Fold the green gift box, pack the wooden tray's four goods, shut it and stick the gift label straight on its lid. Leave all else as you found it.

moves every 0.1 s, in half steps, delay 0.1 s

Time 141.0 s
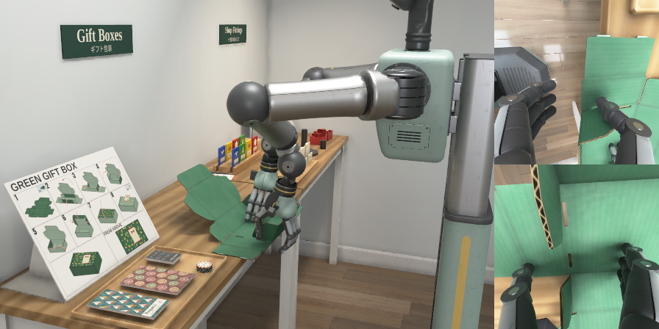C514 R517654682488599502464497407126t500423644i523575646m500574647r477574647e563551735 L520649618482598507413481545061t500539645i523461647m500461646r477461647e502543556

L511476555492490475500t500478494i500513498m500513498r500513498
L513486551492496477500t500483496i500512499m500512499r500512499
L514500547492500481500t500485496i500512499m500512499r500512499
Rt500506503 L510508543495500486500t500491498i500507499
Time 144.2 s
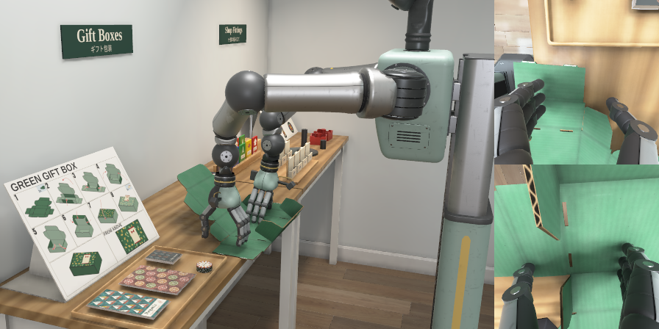C514 R517654682488599502463498407126t500424644i523575646m500574647r477574647e563550735 L485648621498600492408501539100t500558645i523441647m500441647r477441647e501540564

L541506490510544497500t500512500i500490500m500489500r500489500
Rt500510504i500490504 L570512462512544499500t500507501i500493500m500493500r500493500
L562504457508538499500m500495500r500496500
L551498464502534496500t500500501m500499500e505486462
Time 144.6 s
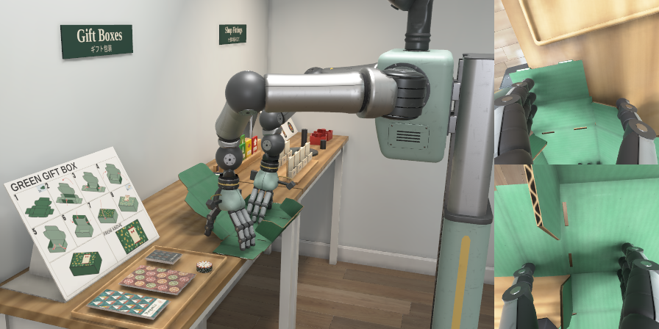C514 R517654682488599502464498407126t500424645i523575646m500574647r477574647e563550735 L490649620498600498423499564126t500576644i523427647m500427647r477427647e502539558

Ri500490504 L550504474498528496500t500494503
L554510483496524496500t500491505
Rt500511505 L545498496496520498500t500493504
L537488509496516498500
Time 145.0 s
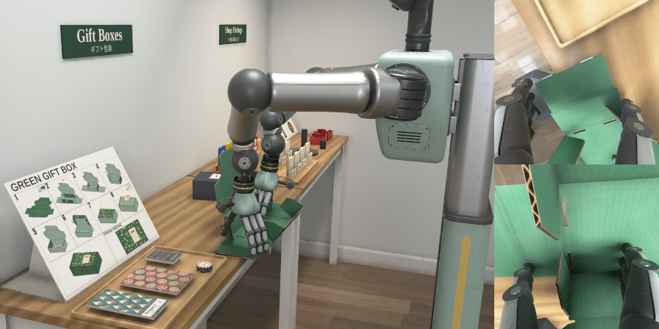C514 R517654682488599502464498407126t500424644i523575647m500574647r477574647e563551735 L500649614498600501437498578126t500577644i523426647m500426647r477426647e503537550

L528478527498514498500t500496502
Rt500511504 L515472539498514500500
L499474552500512500500t500499500
L491482559500510500500t500500499
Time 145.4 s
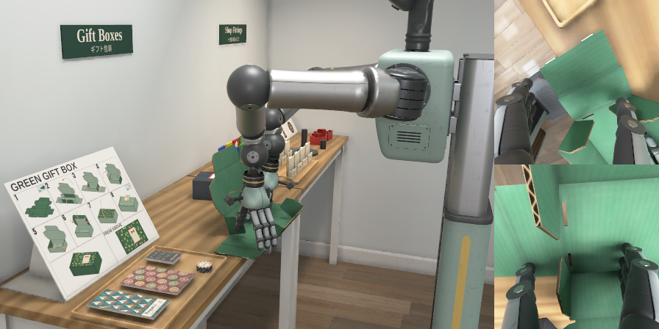C514 R517654682488599502464498407126t500424645i523575647m500574647r477574647e563550735 L506645618499600500446499584126t500573647i523426647m500426647r477426647e502535555

Ri500489504 L487496559500510500500t500502499
Rt500511503i500489503 L487510551500510500500t500504498
L488520541500506500500t500504498
L489524531t500504498
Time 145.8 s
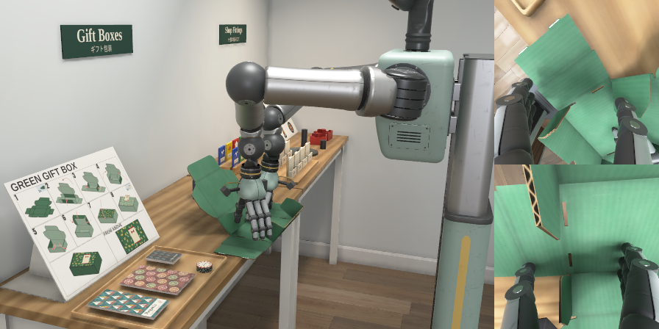C514 R517654682488599502464498407126t500424645i523575647m500574647r477574647e563550735 L504644630499600500453500588126t500572647i523426647m500426647r477426647e501535566

Ri500488504 L492520519t500504498
L497508508500498502500t500500499i500502500m500501500r500502500
L511486493502484504500t500496500i500505500m500505500r500505500
L520466478505468507500t500493500i500507500m500506500r500506500e501482468
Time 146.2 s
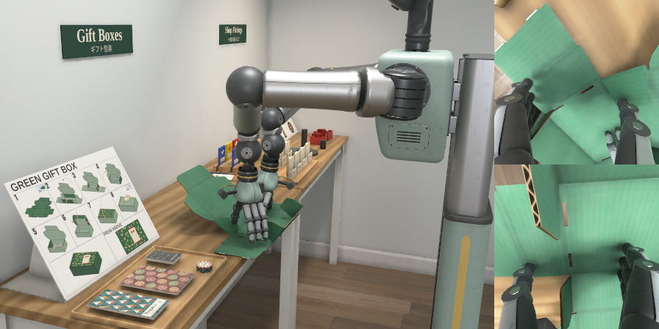C514 R517654682488599502464498407126t500424644i523575646m500574647r477574647e563550735 L503647635499600500453500588126t500575645i523426647m500427647r477427647e501538572

Ri500487505 L510464461507452509500t500495500i500508500e501482444
Rt500512505 L493472449509442509500t500495500i500504500m500504500r500505500e504488432
L483484440516440501500t500494500i500505500m500507500r500507500
L484490434525442494500t500491500i500506500m500509500r500510500
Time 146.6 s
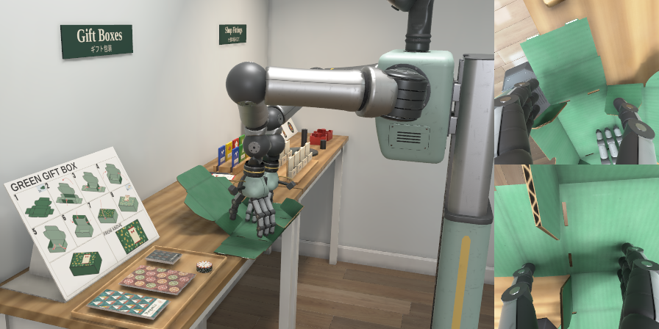C514 R517654682488599502464498407126t500424644i523575646m500574647r477574647e563551735 L504641628492600503427492568117t500568645i523435647m500433647r477433647e502534560

L490496429529442493500t500491499i500509499m500511499r500510499
Ri500487505 L496500431529442493500t500492499i500510499m500510499r500511499
L500508434529442493500t500494500i500510500m500511500r500511500
Ri500487504 L502514434527442492500t500494500i500510500m500511500r500511500
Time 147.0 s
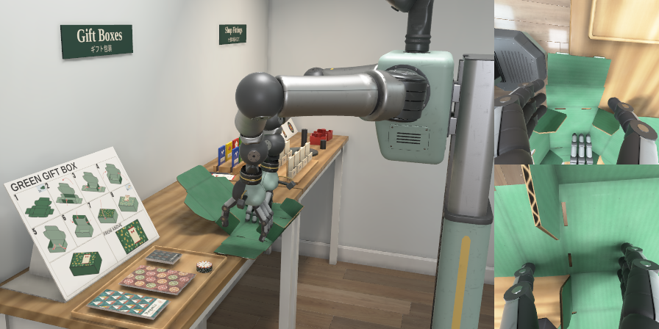C514 R517654682488599502464498407126t500424645i523574647m500574647r477574647e563551735 L501639613492598520405486528095t500559645i523444647m500446646r477446646e509538531

L506518434527444492500t500493500i500511500m500511500r500511500e576522390
L508522434529444493500t500492500i500511500m500512500r500512500
Rt500513504i500487504 L510526439529444493500t500491500i500511500m500512500r500512500
L511532441529442493500t500491500i500510500m500505500r500505500
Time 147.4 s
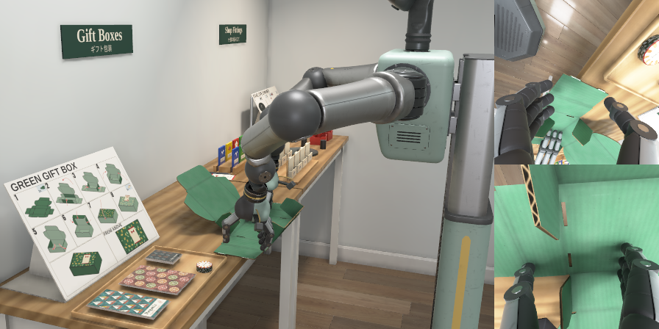C514 R517654682488599502464498407126t500424645i523574646m500574647r477574647e563550735 L502643599485592535402491482076t500552645i523457647m500458646r477459646e526544507

L511536447529442495500t500490500i500505500m500505500r500505500
L511542449527442494500t500490500i500504500
L508550457527444494500t500490500
Ri500486505 L505556464529444495500t500497500i500504500m500503500r500502500
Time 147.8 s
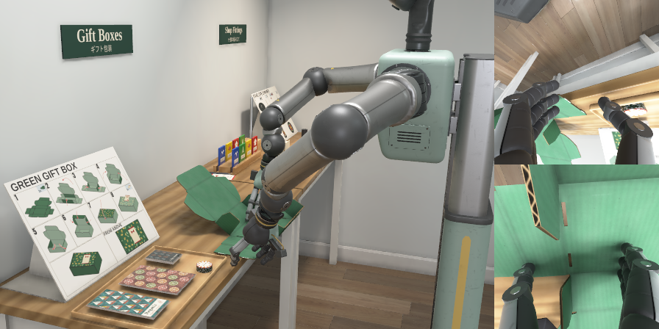C514 R517654682488599502464498407126t500424645i523574646m500574647r477574647e563551735 L503651586472585545419505441059t500542645i523465647m500466647r477466646e543548493

Rt500513505 L504560478529444495500t500491498i500507499m500507499r500506499
L501560490527446494500t500498500i500501500m500501500r500500501
L500538500516466497500t500496500i500501500m500501500r500501500
Ri500486504 L500512502t500500501i500497500m500497500r500497500
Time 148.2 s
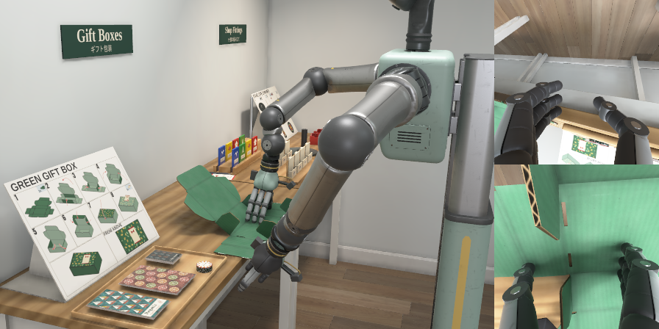C514 R517654682488599502464498407126t500424645i523574647m500574647r477574647e563551735 L504664581457577547451523416047t500535644i523470646m500470646r477470646e544553493

hold
L500498502500500500500m500498500
hold
Rt500514505
hold
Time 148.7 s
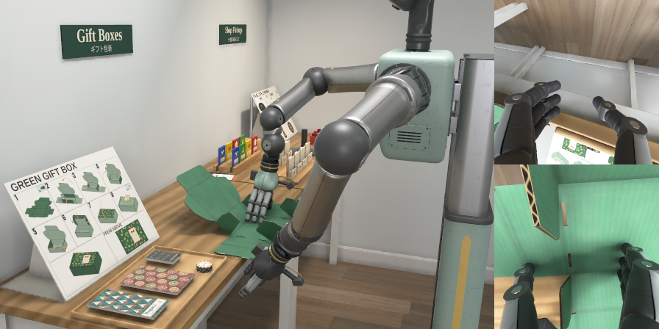C514 R517654682488599502464498407126t500424645i523574646m500574647r477574647e563551735 L504666581455576546455526414050t500535645i523467647m500468646r477467646e543555494

hold
Ri500485505 L500498504
L499500506
L500500504
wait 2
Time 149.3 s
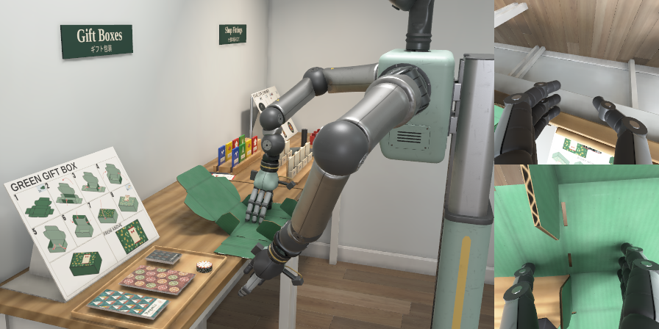C514 R517654682488599502464498407126t500424645i523574646m500574647r477574647e563551735 L503666581455576546455526414050t500535645i523467646m500467646r477467646e543555494

hold
L510508523498498502500
L520520546497498506500e478544526
L523524556495498508500
L522520550495496506500
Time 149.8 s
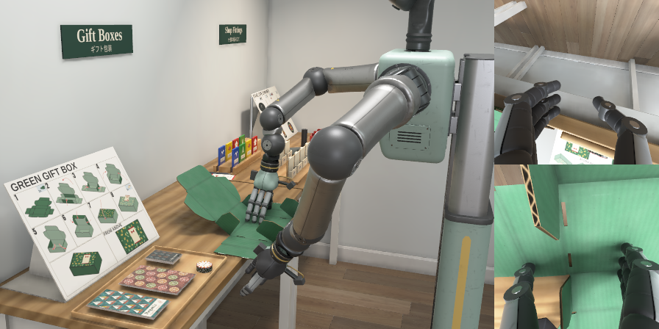C514 R517654682488599502464498407126t500424645i523574646m500574647r477574647e563551735 L505668586453576545455524414050t500535645i523467646m500467646r477467646e540560497

L511500531
L503480508500500500500
L498460498502502496500
L498450498505502494500
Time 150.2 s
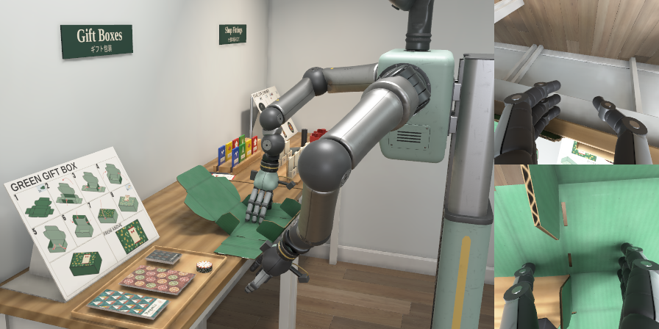C514 R517654682488599502464498407126t500424645i523574646m500574647r477574647e563550735 L508668593450575543456521413050t500535645i523467646m500467646r477467646e538565501

Ri500484506 L496442502505502492500
Rt500514505 L495438510505504490500
L496438518505504490500
Rt500514504i500484505 L498438526505504488500
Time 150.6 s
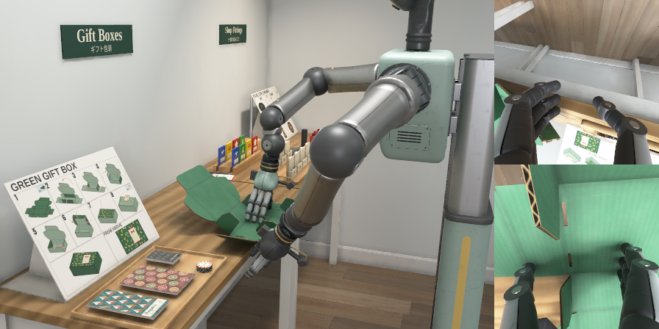C514 R517654682488599502464498407126t500424645i523574647m500574647r477574647e563551735 L508656593455576547456526414050t500535645i523467646m500467646r477467646e542556495

L495438538504506478500r500500501
L492440543501508468500
L490444547497510462500r500500501
L491450551495510461500e431480548
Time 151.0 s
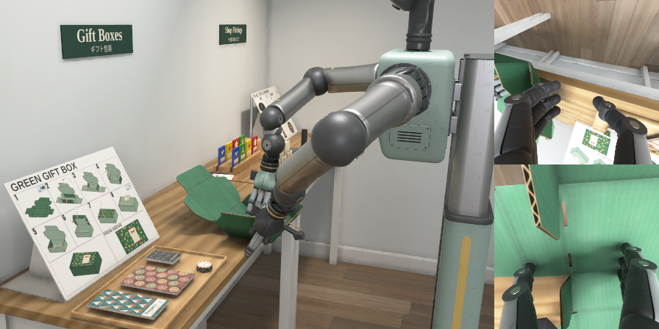C514 R517654682488599502464498407126t500424645i523574647m500574647r477574647e563551735 L507643600469581550456535417050t500535645i523467646m500467646r477467647e541550495

Ri500484504 L493456556493508461500
L495460560489508465500
L500468562490506473500r500500499
Rt500515505 L507476561492504481500
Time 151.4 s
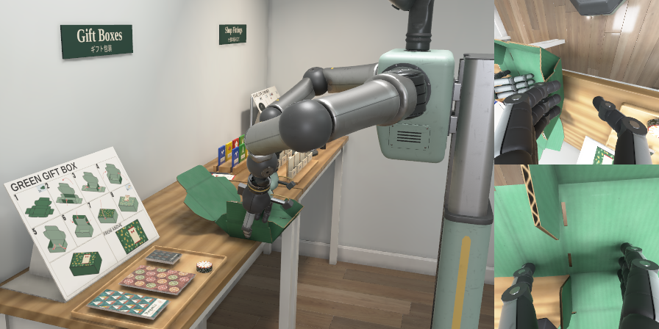C514 R517654682488599502464498407126t500424644i523574647m500574647r477574647e563551735 L506634611496588548461542418049t500535645i523467646m500468646r477467647e526547507

L513486557495502490500
L517492554
L517498540
Rt500515506 L510500525i500498500e486498521
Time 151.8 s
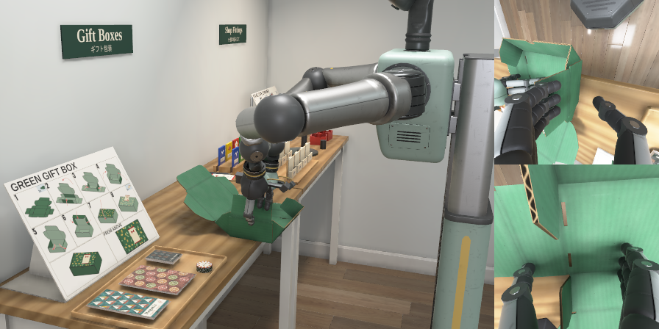C514 R517654682488599502464498407126t500424644i523574646m500574647r477574647e563550735 L509630623504590544464543417050t500535645i523468646m500467646r477467646e516546519

L497500494e503494494
L483500462e519492470
L476494454494500497500
R504518500 L469484463486502497500
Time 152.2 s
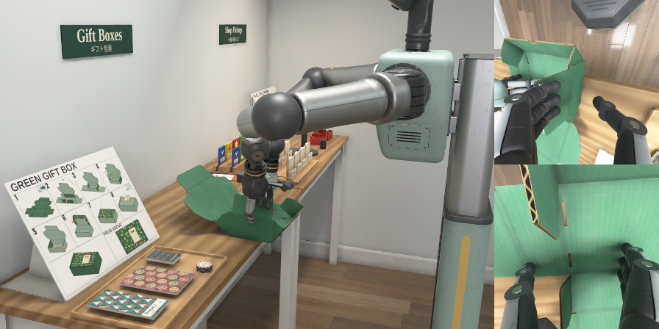C514 R517654682488599502464498407126t500425645i523574646m500574647r477574647e563551735 L508630622504590544464543417050t500535645i523467646m500467646r477467646e516545519

R504508500 L473474469478500504500i500499501
R504492502500498500500 L482462472471498511500
R510462503498482504500t500513504i500485505 L495450486469498513500e470448547
R516432505493462505500t500507502 L505446507471500511500t500498499i500501500m500501500r500501500e463442571
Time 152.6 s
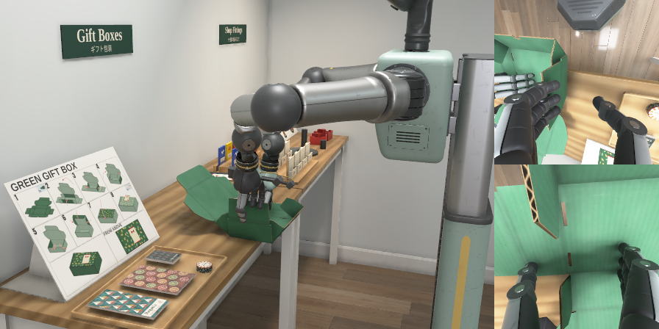C514 R517653682489599502464498407125t500431648i523567649m500574647r477574647e563550735 L502625614502595531463529412050t500535645i523466647m500467646r477467646e515540520

R529418509491452507500t500494498i500508498e546450552 L513464539483500509500t500495499i500505499m500504500r500505500e463462575
R545422512490450505500t500488496i500513496e557452557 L514486564493498507500t500491499i500509499m500508500r500508500e467482581
R557434515490450505500t500488496i500513496 L513500577499498506500t500489500i500511500m500511500r500510500
R567456516490452505500t500492497i500508497 L511510577501500506500t500498500i500501500m500501500r500501500
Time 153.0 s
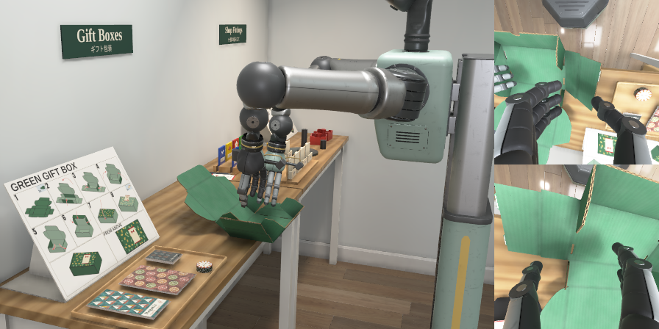C514 R522637683485599492496491400124t500432648i523566649m500574647r477574647e573540745 L504618620494598518462515409043t500531645i523470646m500471646r477471646e508531535

R561484516488454517500t500496498 L509516575t500491498i500505499m500504499r500505499
R549514512485454531500 L509524573503500506500t500499500i500502500m500501500r500502500
R541532508483456535500 L510534567503500506500t500496500i500505500m500504500r500504500
R534538501483456537500 L509544561501500506500t500498501i500504501m500504501r500503501
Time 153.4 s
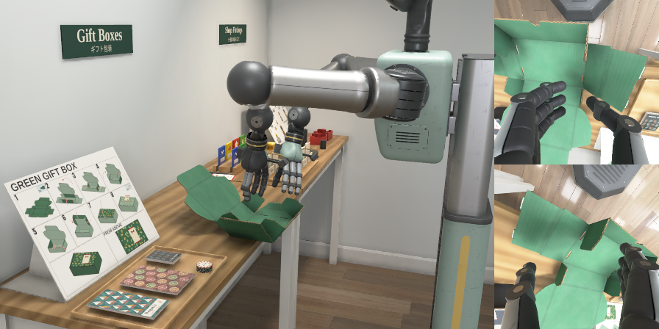C514 R534633686478595477532485407126t500425646i523574647m500574647r477574647e594541758 L506621637491598519462515409030t500523644i523476646m500476646r477477646e503533552

R524542496482456539500 L504554549501500506500t500494499i500503500m500503500r500503500
R515544491482456539500e575534511 L501564538503500506500t500501500i500501500m500500501r500501500e496536548
R505546486482458539500e546528504 L500570526503500506500t500498500i500502500m500502500r500502500
R499544486485460537500 L499572516503500506500t500501501i500501500m500501500r500501500
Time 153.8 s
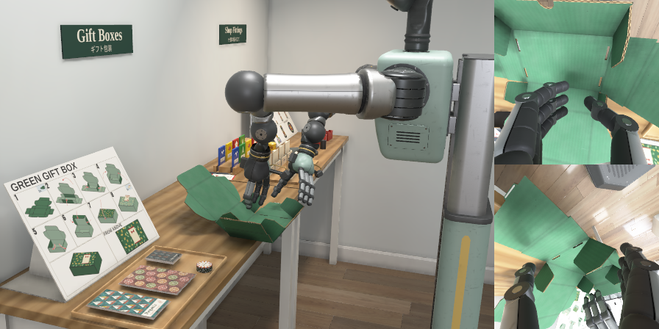C514 R540642685464582455565487425126t500425645i523574647m500574647r477574647e616550764 L507633649487597520461514409024t500521644i523480647m500479647r477480646e501540565

R499528490490472525500 L499562508
L498548502502500504500
R500500496 L500536500
L502530498
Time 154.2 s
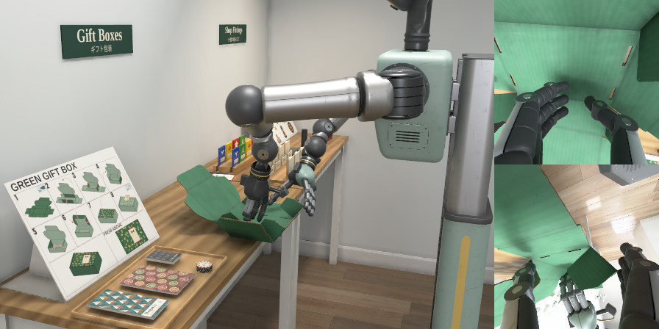C514 R539647683460570441580495440126t500425645i523574647m500574647r477574647e619554764 L506647652484596522461514409024t500521645i523480647m500480647r477480646e502549569

L502528496502500500500
L500524498
L500524498
L500524498
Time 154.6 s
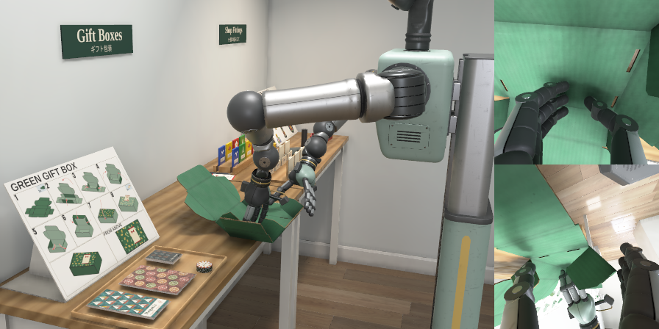C514 R540647683460570441580495440126t500425645i523574647m500574647r477574647e619554764 L506651652483596522461514409023t500521644i523480646m500480647r477480646e502552569

Lt500502501
L502524498t500502502i500501501
Lt500503502i500499501
Lt500499500i500501500m500502499r500502499
Lt500496499i500502500m500504499r500503499
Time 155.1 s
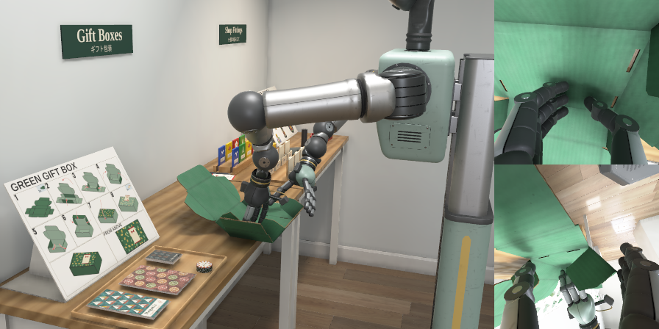C514 R540648683460571441580495440126t500425645i523574647m500574647r477574647e618554764 L506651652483596522461514409023t500520644i523479646m500480647r477480646e502552570

R496500498 Li500503500r500503499
Lt500494499i500504500m500503499r500503499
hold
hold
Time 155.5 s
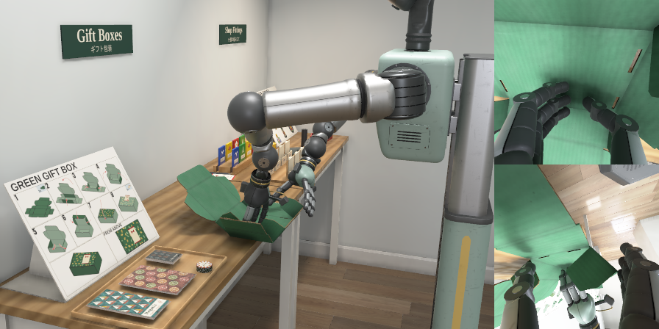C514 R539648683460571441580495440126t500425645i523574647m500574647r477574647e618554763 L506651653484596523461515409016t500517642i523481644m500484645r477484645e502552570

Lt500499500
Rt500498499i500501499m500501499r500501499 Lt500500501r500500501
Rt500492495i500508496m500508496r500508496
Rt500482489i500518490m500518490r500518490
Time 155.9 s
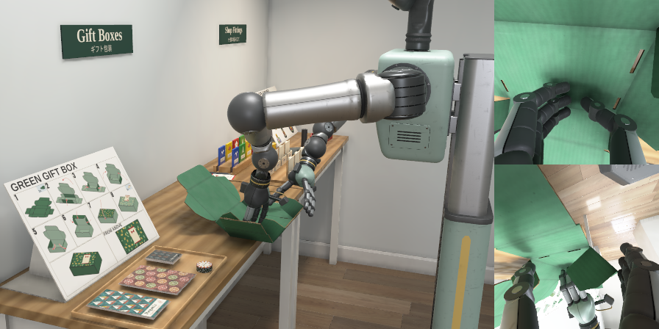C514 R539648683460571441580495440126t500424645i523574646m500574647r477575646e618554764 L506651653484596523461515409013t500515642i523481644m500484645r477484645e502552569

Rt500477483i500525485m500523486r500523486 Lt500500501
Rt500479483i500521485m500522485r500521485
Ri500513490
Rm500507494
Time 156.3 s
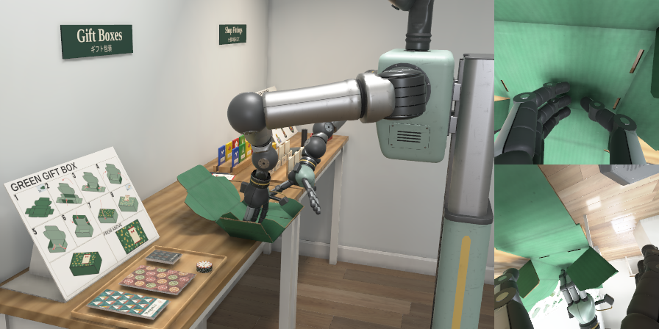C514 R539648683460571441580495440126t500403630i523598632m500598632r477598632e618554764 L506651653484596523461515409013t500515642i523481644m500484645r477484646e502552569

hold
hold
R477522488500504500500 Lt500501501m500499501r500499500
R456544480500506500500 Lt500503502i500501502m500498501
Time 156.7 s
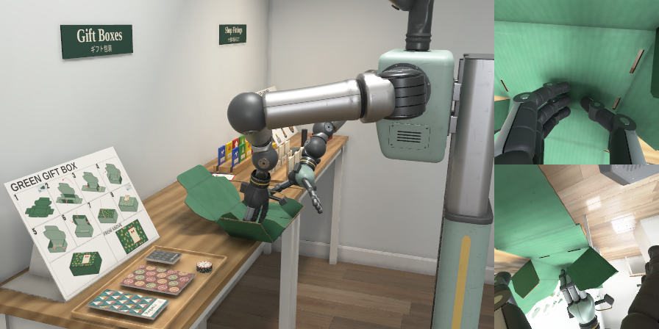C514 R539648683460571441579495440126t500398625i523602629m500602629r477602629e618554764 L506651653484596523461515409013t500515642i523481644m500484645r477484646e502552569

R451534490500504500500 Lt500504502i500500502r500498500
R457510504 Lm500498500r500498500
R463500511500500500500 Lt500505502i500499502
R461504511502496500500 Lr500498500
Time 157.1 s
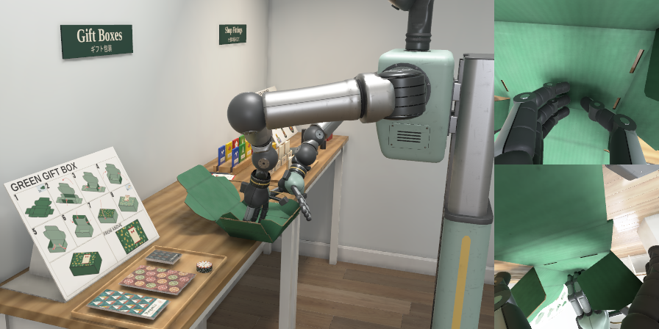C514 R530653681459570441578494438126t500398625i523602629m500603628r477604627e609559761 L506651653484596523461515409015t500515642i523481644m500482646r477482646e502552569

R461508507502490500500r500498502 Lt500505502
R466510501502488500500
R476508494502486500500r500498502 Lt500504502i500499502r500501500
R476506494504484500500r500496503 Lt500503502i500500502
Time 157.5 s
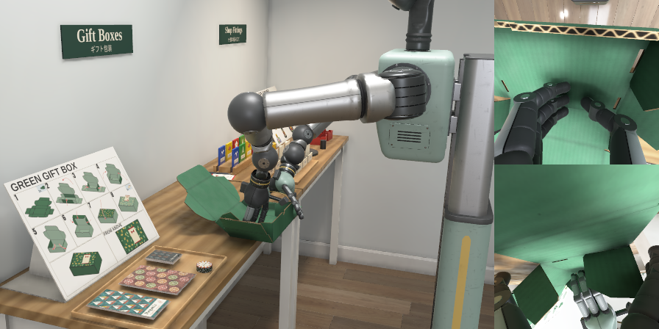C514 R523654681466570437583491445126t500398625i523602629m500603628r477605626e602559759 L506651653484596523461515409016t500516642i523482644m500481646r477481646e502552569

R479506492504484500500r500495504 Lm500501500
R481506490502486502500r500494504
R483506490504488502500r500495504
R485506491504492502500t500502501i500498501r500497502 Li500499502
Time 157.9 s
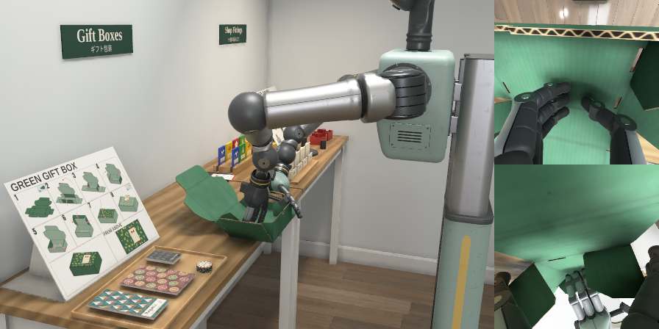C514 R522654679475569432590490457126t500398625i523602629m500603628r477602628e595558757 L506651653483596523461515409016t500516642i523482644m500482646r477482646e502552569

R489504493504496504500t500505505i500494504r500500501 Lt500503502m500499500
R497502494t500509508i500491506r500501500 Lr500499500
R499500494506502505500t500499500i500489507r500499501 Lt500504502
R503498494i500488508 Li500498502
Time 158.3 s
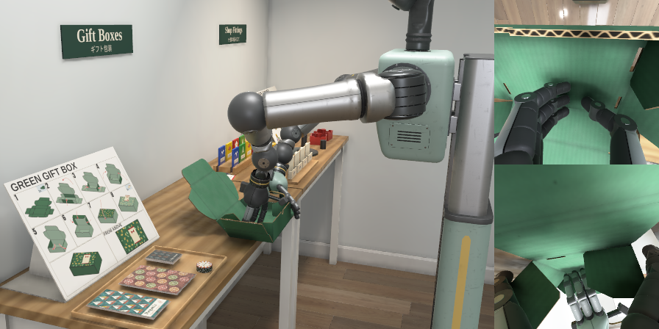C514 R521654679477570432591492460126t500401628i523595634m500603628r477607625e593558756 L506651653483596523461515409017t500516642i523482644m500482646r477482646e502552569

R505498492i500490506
R507496493502502504500i500490506 Lt500503502
R507494493i500490506e506490505 Li500499502
R507494495504500504500i500489506e502492502
